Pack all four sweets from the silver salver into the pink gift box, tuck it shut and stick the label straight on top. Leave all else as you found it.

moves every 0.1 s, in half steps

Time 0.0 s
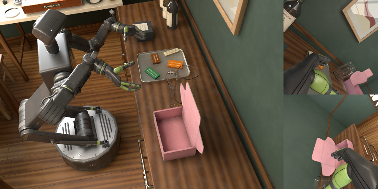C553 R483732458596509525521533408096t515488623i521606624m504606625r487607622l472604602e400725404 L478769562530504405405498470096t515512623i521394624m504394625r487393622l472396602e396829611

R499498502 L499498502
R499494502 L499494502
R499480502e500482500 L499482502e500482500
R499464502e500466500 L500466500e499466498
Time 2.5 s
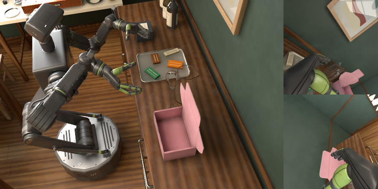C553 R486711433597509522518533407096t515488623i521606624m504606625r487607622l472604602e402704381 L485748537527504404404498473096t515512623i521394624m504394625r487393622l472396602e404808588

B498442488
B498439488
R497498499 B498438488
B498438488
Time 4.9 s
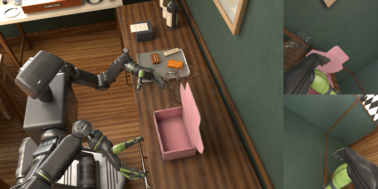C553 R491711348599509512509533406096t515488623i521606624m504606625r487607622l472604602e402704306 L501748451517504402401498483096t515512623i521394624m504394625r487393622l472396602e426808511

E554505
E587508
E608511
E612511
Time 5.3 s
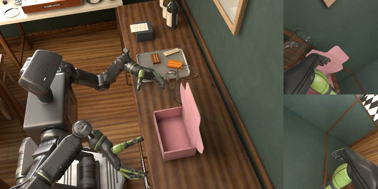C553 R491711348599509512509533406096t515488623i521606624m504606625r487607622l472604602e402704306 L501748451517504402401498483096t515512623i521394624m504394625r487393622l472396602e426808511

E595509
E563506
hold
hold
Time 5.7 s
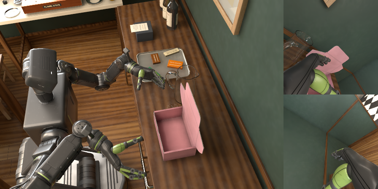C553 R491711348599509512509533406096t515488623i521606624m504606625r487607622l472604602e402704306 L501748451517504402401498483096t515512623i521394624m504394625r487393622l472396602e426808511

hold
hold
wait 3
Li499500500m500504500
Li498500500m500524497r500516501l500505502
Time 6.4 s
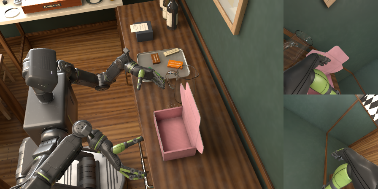C553 R491711348599509512509533406096t515488623i521606624m504606625r487607622l472604602e402704306 L501748451517504402401498483096t515512623i521394624m504395625r487393622l472396602e426808511

Li496500500m501551480r500543492l502529507
Li495500500m502555456r502562465l506558491
Lm502535456r503549448l507559463
Lm501512473l505533455
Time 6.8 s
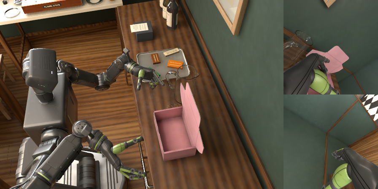C553 R491711348599509512509533406096t515488623i521606624m504606625r487607622l472604602e402704306 L501748451517504402401498483072t515512623i516395624m506454586r489457590l478454594e426808511

Lm501503492r501504480l501507466
Lm500501495r500500495l500500489
Lt500497501i500503501r500499495l500500495
L495502519508500502500t500488501i500512501
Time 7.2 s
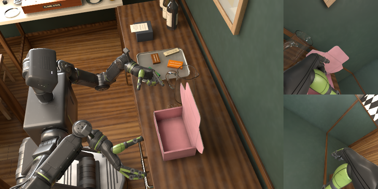C553 R491711348599509512509533406096t515488623i521606624m504606625r487607622l472604602e402704306 L501748451517504402401498483070t515512623i515397625m506456575r490460569l479462562e426808511

L489506541518500503500t500489501i500512501
L486510562526500505500t500487500i500510499
L484514576531500506500t500494501i500504501m500500499
L485514579536502505500t500497500i500501500m501500500
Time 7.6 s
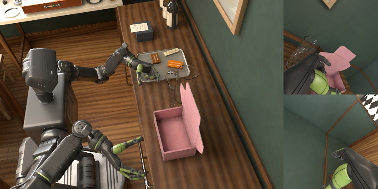C553 R491711348599509512509533406096t515488623i521606624m504606625r487607622l472604602e402704306 L498752463517522404402498482049t515497625i515410626m506456574r490460566l478461560e424803523

L488514577538502506500t500490500i500510500m500500499r500500499l501500499
L491516572537500508500t501477499i501523498m500500497r500500497l501500498
L494516569535500507500t500500499i500498500m499500500r500500501l501500500
L497516565536500505500t500507500m500500501r500500501l500500501
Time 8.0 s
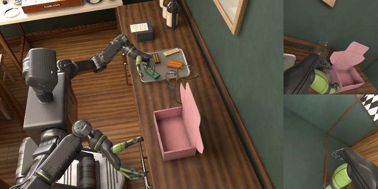C553 R491711348599509512509533406096t515488623i521606624m504606625r487607622l472604602e402704306 L497756480514548413402498483027t516483625i516425626m506456572r490460565l479461558e420792536

L500518562538500506500i499486500m500500502
L503518561537500508500
L503516561535500507500
L503518559536500505500
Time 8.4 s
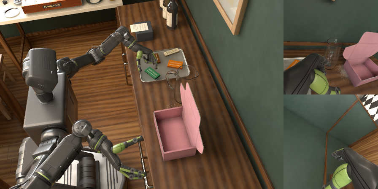C553 R491711348599509512509533406096t515488623i521606624m504606625r487607622l472604602e402704306 L497761494511570429402498482046t515495625i515411626m506456574r490460566l479461560e419784543

L504520557538500506500
L504518557537500508500
L504518555537500508500
L505518553538500506500
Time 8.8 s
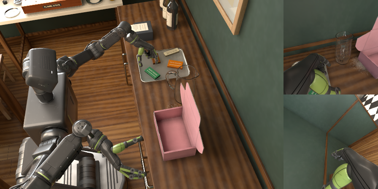C553 R491711348599509512509533406096t515488623i521606624m504606625r487607622l472604602e402704306 L498767507507587452402498483046t515495625i515411626m506456574r490460566l479461560e418776547

L507520553536500505500
L507520553536500505500
L507520552538500506500
L508522550538500506500
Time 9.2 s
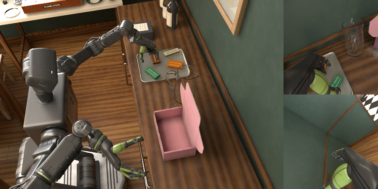C553 R491711348599509512509533406096t515488623i521606624m504606625r487607622l472604602e402704306 L500772520503597477402499483046t515495625i515411626m506456574r490460566l479461560e419772548

L510522550537500508500
L510522548538500506500
L510524548536500505500
L511524546536500505500
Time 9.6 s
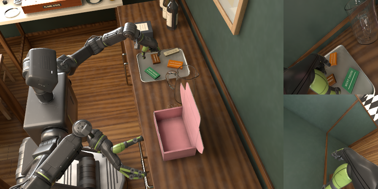C553 R491711348599509512509533406096t515488623i521606624m504606625r487607622l472604602e402704306 L502777532499600504401500483046t515495625i515411626m506456574r490460566l479461560e419769549

L513524545538500506500
L514526541538500506500
L515526537536500505500
L518526536536500505500
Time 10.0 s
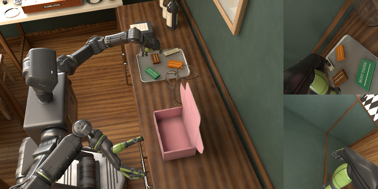C553 R491711348599509512509533406096t515488623i521606624m504606625r487607622l472604602e402704306 L505783542495595531401500483046t515495625i515411626m506456574r490460566l479461560e420769548

L517528538537500508500
L516526533533500507500
L513522528530500504500
L508512519520500503500
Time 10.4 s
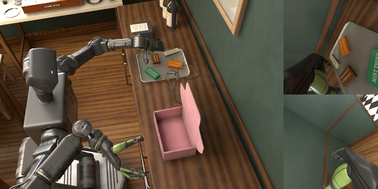C553 R491711348599509512509533406096t515488623i521606624m504606625r487607622l472604602e402704306 L509788550491584554401500483046t515495625i515411626m506456574r490460566l479461560e423770547

hold
hold
hold
hold
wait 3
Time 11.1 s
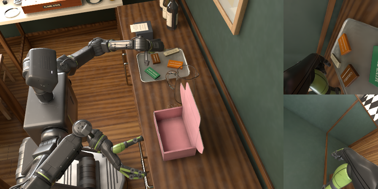C553 R491711348599509512509533406096t515488623i521606624m504606625r487607622l472604602e402704306 L510789551490582557401500483046t515495625i515411626m506456574r490460566l479461560e423770547

L495514503494500498500
L492532508490500497500
L489544512486500496500
L489548512485500496500
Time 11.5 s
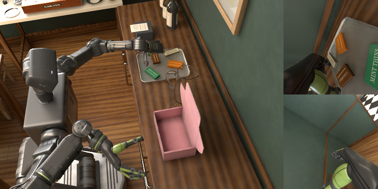C553 R491711348599509512509533406096t515488623i521606624m504606625r487607622l472604602e402704306 L508795552491585551401500483046t515495625i515411626m506456574r490460566l479461560e419772548

L491546510488498499500
L496540507
L498532506498500499500
L497524503
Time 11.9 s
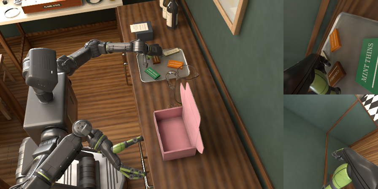C553 R491711348599509512509533406096t515488623i521606624m504606625r487607622l472604602e402704306 L508805554491588546402500482046t515495625i515411626m506456574r490460566l479461560e416775548

L497512503
hold
hold
Lt500496500i500505500
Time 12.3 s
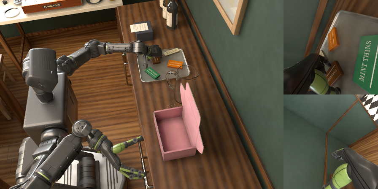C553 R491711348599509512509533406096t515488623i521606624m504606625r487607622l472604602e402704306 L507806555491588546402500482046t515495625i515411626m506456574r490460566l479461560e415776548

Lt500490500i500511500
Lt500490500i500511500
Lt500490500i500511500
Lt500491500i500505500
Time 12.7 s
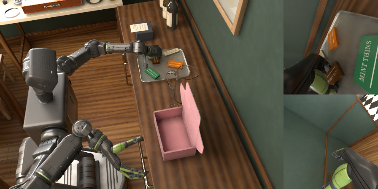C553 R491711348599509512509533406096t515488623i521606624m504606625r487607622l472604602e402704306 L507806555491588546402500482030t514485625i515424626m506456574r490460566l479461560e415776548

Lt500501500i500502500
Lt501499499i501505499m500500499r500500499l500500499
Lt501495499i501510498m500500497r500500497l500500497
Lt501490499i501512498l501500497
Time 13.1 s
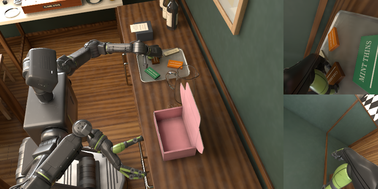C553 R491711348599509512509533406096t515488623i521606624m504606625r487607622l472604602e402704306 L507806555491588546402500482029t515485624i515426625m506456572r490460564l479461558e415776548

Li501509499m500500497r500500497
Lt501487498i501511498m500500497r500500497l501499497
Lt501487498m500500497
Li501512498m500500497r500500497
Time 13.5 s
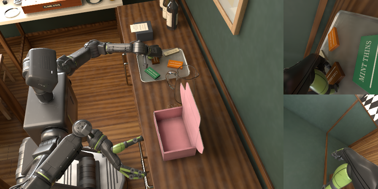C553 R491711348599509512509533406096t515488623i521606624m504606625r487607622l472604602e402704306 L507806555491588546402500482028t515484624i515427625m506456569r490460561l479460555e415776548

L498496499m500500497r500500497l500500498
L498476499
L499454498m500500497r500499497l500500498
L494440484500506500500
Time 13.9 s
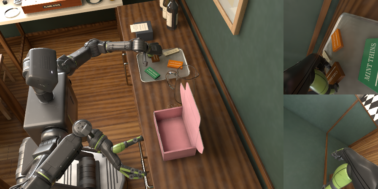C553 R491711348599509512509533406096t515488623i521606624m504606625r487607622l472604602e402704306 L507800554492588546402500483028t515484624i515427625m506456565r491460558l479460552e416774549

L487438463500512500500
L476444434500520500500m500499498r499499499l500499499
L468454411500528500500
L464462402500532500500e492488506
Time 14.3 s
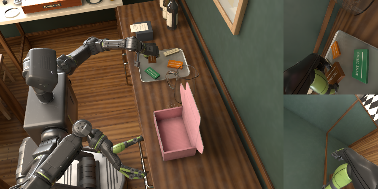C553 R491711348599509512508533406096t515488623i521606624m504606625r487607622l472604602e402704306 L502789539500588547400500500028t515484624i515427625m506455563r490459557l478459551e415771550

L464464400500532500500r500498499l500499499e501488502
L469464399499532502500e511492499
L469466397499534502500
L474466396499534502500
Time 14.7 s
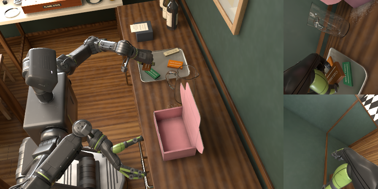C553 R491711348599509512509533406096t515488623i521606624m504606625r487607622l472604602e402703306 L495782517512588546403500524028t515484624i515427625m506455563r490457556l478458551e416770550

L478468395499534502500
L485470391498536499500
L493474393498536499500
L501478395499538502500
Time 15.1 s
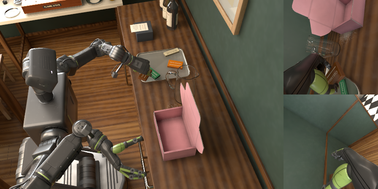C553 R491711348599509512508533406096t515488623i521606624m504606625r487607622l472604602e402703306 L493776494523588541413500549028t515484624i515427625m506455563r490457556l478458551e427770544

L509482397499538502500
L519486397500538500500
L528492400498538499500
L536496402498538499500
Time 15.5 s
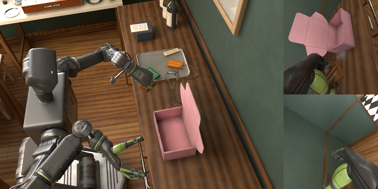C553 R491711348599509512508533406096t515488623i521606624m504606625r487607622l472604602e402703306 L498774471533588533430499572028t515484624i515427625m506455563r490457556l478458551e440770534

L541498405500538500500
L547502409500538500500
L553506410499536498500
L558508412499536498500
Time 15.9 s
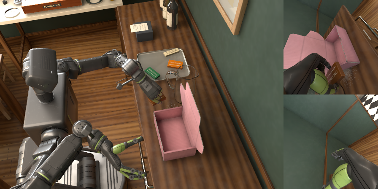C553 R491711348599509512508533406096t515488623i521606624m504606625r487607622l472604602e402703306 L509775451541588523453499588028t515484624i515427625m506455563r490457556l478458551e450770521

L560508414498536499500
L559508416498536499500
L553508423499534498500
L542506441499526498500
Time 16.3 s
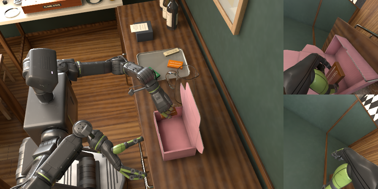C553 R491711348599509512508534406096t515488623i521606624m504606625r487607622l472604602e402703306 L521777432545588512477499597028t515484624i515427625m506455563r490457556l478458551e458768506

L529502462498518499500
L513500483
L503498497499502498500
hold
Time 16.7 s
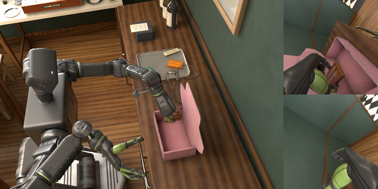C553 R491711348599509512508533406096t515488623i521606624m504606625r487607622l472604602e402703306 L524778428546588508483500598028t515484624i515427625m506455563r490457556l478458551e460767501

hold
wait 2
L497496503
hold
hold
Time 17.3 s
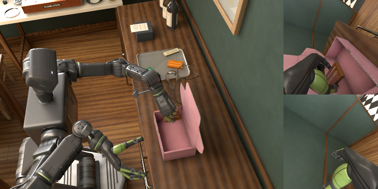C553 R491711348599509512509533406096t515488623i521606624m504606625r487607622l472604602e402703306 L524778428546588508482500598028t515484624i515427625m506455563r490457556l478458551e459767501

hold
L500516506
L504538509
L502558509500502500500
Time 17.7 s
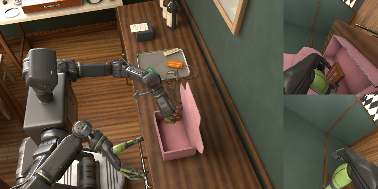C553 R491711348599509512509533406096t515488623i521606624m504606625r487607622l472604602e402703306 L525783429546588508482500598028t515484624i515427625m506455563r490457556l478458551e458770502

L500566506
L499570504
L499566502501500498500
L498556501
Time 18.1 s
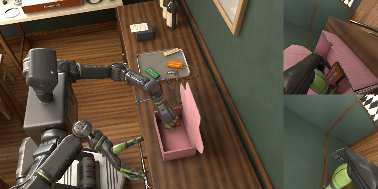C553 R491711348599509512509533406096t515488623i521606624m504606625r487607622l472604602e402703306 L525799430547588508483500599028t515484624i515427625m506455563r490457556l478458551e455778503

L498542501
L498532501
L498526501t501491499i501509498
L498514501t500497500i500503500
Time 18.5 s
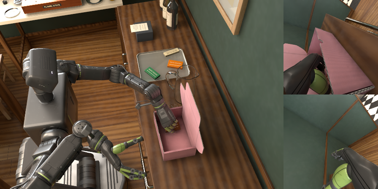C553 R491711348599509512509533406096t515488623i521606624m504606625r487607622l472604602e402703306 L525806430547588508483500599028t515484624i515426625m506455563r490457556l478458551e453782503

L498504501t500501500i500499500
Lt500503500i500497500
Lt500505500i500495500
Lt500507500i500491500m500501505r500502504l500502504
